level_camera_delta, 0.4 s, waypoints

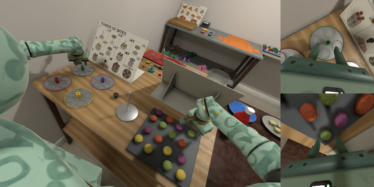R 366 545 336, 23 97 11, -41 0 91, 49. L -313 535 756, -13 87 48, 97 1 25, 47. Base. Camera 605, 11 70 71, 99 -16 0

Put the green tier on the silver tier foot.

L496540523 B500500500
